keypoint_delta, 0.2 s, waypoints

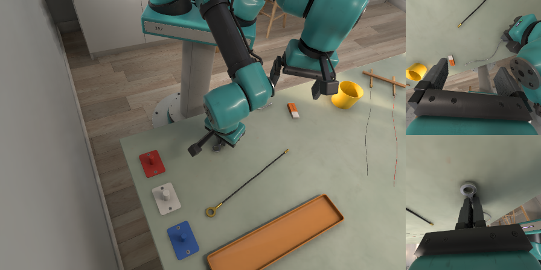R 122 578 407, 19 95 24, -78 0 62, 5. L 252 385 428, 0 100 0, -99 0 14, 94. Camera 596, 8 81 58, 99 -10 0

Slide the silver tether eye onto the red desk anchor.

R490474496497500502505500496 L500500500
